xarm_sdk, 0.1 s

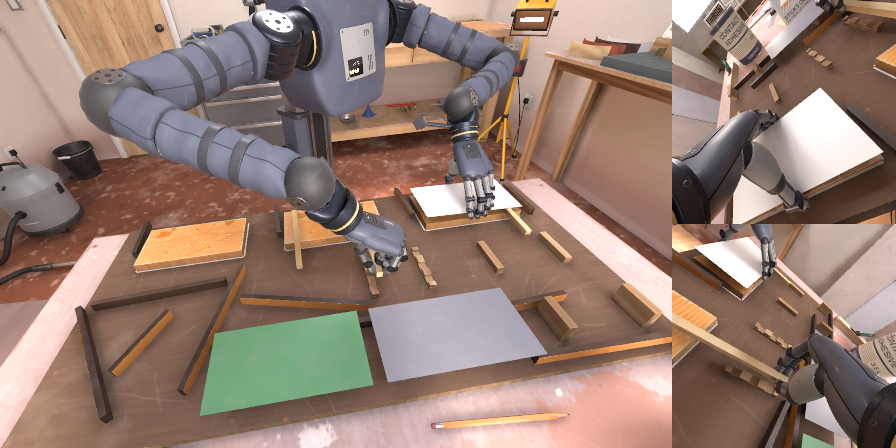R 448 -355 71, 1 0 -100, 67 75 0, 7, tips 15 34 124, 24 56 126, 6 57 125, -10 43 56, -22 42 51. L 453 -32 42, 0 0 -100, -78 63 0, 96, tips 16 19 119, 21 -115 119, 4 -113 121, -13 -114 117, -28 -106 101. Base. Camera 669 -673 482, -55 55 -63, 74 67 -6
right.set_servo_cartesian([448.3, -355.4, 70.5, 179.9, 0.4, 138.3])
right.set_gripper_position(62)
right.move_thumb(14.5, 34.5, 124.0)
right.move_index(24.0, 56.0, 125.8)
right.move_middle(6.3, 57.0, 125.1)
right.move_ring(-9.7, 43.1, 55.7)
right.move_little(-21.9, 41.9, 50.8)
left.set_servo_cartesian([453.4, -32.0, 41.9, -179.9, 0.2, -129.2])
left.set_gripper_position(850)
left.move_thumb(15.6, 19.4, 118.8)
left.move_index(21.0, -114.8, 119.5)
left.move_middle(3.8, -113.3, 121.2)
left.move_ring(-12.5, -113.6, 117.4)
left.move_little(-27.9, -106.4, 100.9)
base.move(0.0, 0.0, 0.0)

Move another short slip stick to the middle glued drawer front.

right.set_servo_cartesian([397.5, -369.7, 66.8, 180.0, 0.1, 139.3])
right.set_gripper_position(0)
right.move_thumb(17.0, 49.9, 118.9)
right.move_index(22.2, 47.6, 122.7)
right.move_middle(5.8, 50.0, 122.1)
right.move_ring(-9.8, 42.6, 55.8)
right.move_little(-21.5, 41.6, 51.2)
left.set_servo_cartesian([453.5, -31.8, 42.1, -179.9, 0.2, -129.2])
left.move_thumb(15.3, 17.8, 119.4)
left.move_index(20.9, -111.7, 120.8)
left.move_middle(3.8, -113.2, 121.3)
left.move_ring(-12.5, -113.8, 117.7)
left.move_little(-28.0, -106.6, 100.9)
